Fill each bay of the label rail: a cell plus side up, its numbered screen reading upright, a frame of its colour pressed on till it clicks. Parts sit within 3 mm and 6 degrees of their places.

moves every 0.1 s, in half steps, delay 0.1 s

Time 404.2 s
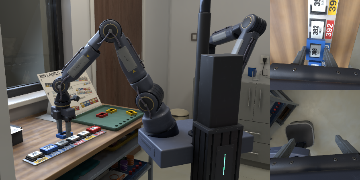C512 R608574656500600500594500535110e641493589 L420615540500600500582500443045e474499545

L494516480
L499504494
hold
hold
hold
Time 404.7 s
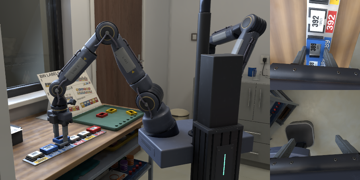C512 R608574656500600500594500535110e641493589 L418617536500600500583500444045e470501546

hold
L502498500
hold
L502498500
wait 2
L500508498
L500518498
L500520500
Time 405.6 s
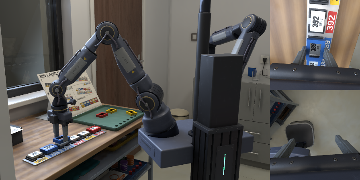C512 R608574656500600500594500535110e641493589 L418618537500600500583500444045e470501546

L502514500
L502506498
hold
hold
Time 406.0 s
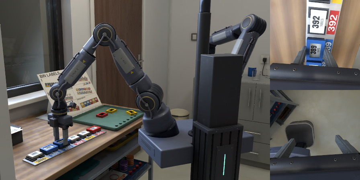C512 R607574656500600500594500535110e641493589 L418621537500600500583500444045e467503546

L500504498
L500510498
L502512500
L502516500500498500500
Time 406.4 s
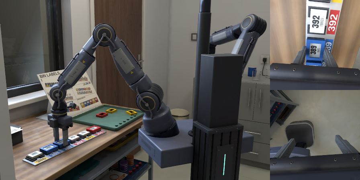C512 R608574656500600500594500535110e641493589 L418622537500600500583500444045e467503546

L502518500
hold
hold
L502508498
L502500498500500500510
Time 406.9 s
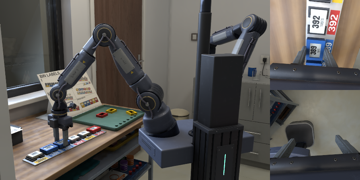C512 R608574656500600500594500535110e641493589 L418622537500600500583500444045e466503546

L502500498500500500508
hold
hold
L500494500
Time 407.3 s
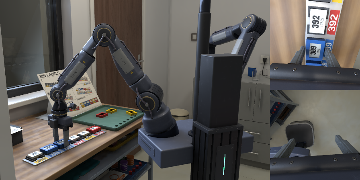C512 R607574656500600500594500535110e641493589 L418622537500600500583500444053e467503546

L500478500
L502462502
L508460520
L514468542500498500500
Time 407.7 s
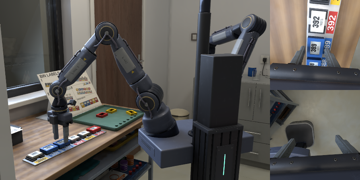C512 R607574656500600500594500535110e641493589 L418617537500600500583500444053e470501546

L519482567
L526492587
L529498602500498500500
L530500604
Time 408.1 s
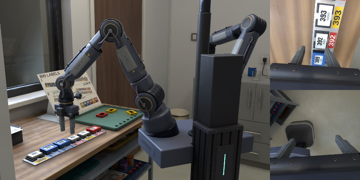C512 R608574656500600500594500535110e641493589 L423614553500600500584500445053e475498547

L532500606502498500500
L530498606502498500500
L530498606500498498500
L530500606500498498500
